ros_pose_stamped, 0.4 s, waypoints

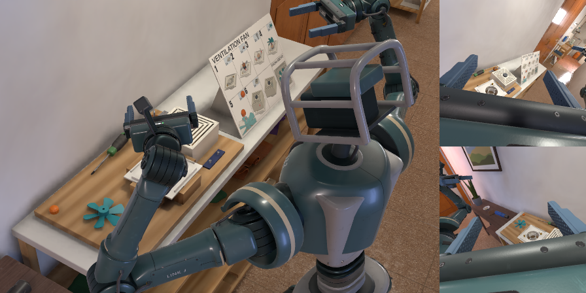R 350 -228 546, 41 91 -13, 91 -41 -1, 110. L 289 289 541, 79 -60 -12, -58 -80 17, 110. Base. Camera -455 875 1220, 54 -56 -63, -68 -73 6
right_pose: {position: {x: 0.3502, y: -0.2284, z: 0.5463}, orientation: {x: -0.631, y: -0.406, z: -0.554, w: 0.361}}
right_gripper: {position: 0.1100}
left_pose: {position: {x: 0.2890, y: 0.2892, z: 0.5409}, orientation: {x: 0.728, y: -0.176, z: 0.607, w: 0.264}}
left_gripper: {position: 0.1100}
base: {forward: 0.0000, left: 0.0000, turn_left: 0.000}

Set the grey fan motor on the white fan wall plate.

right_pose: {position: {x: 0.3500, y: -0.2279, z: 0.5467}, orientation: {x: -0.631, y: -0.406, z: -0.554, w: 0.361}}
left_pose: {position: {x: 0.2891, y: 0.2898, z: 0.5412}, orientation: {x: 0.728, y: -0.176, z: 0.607, w: 0.264}}
base: {forward: 0.0827, left: -0.0538, turn_left: 0.056}
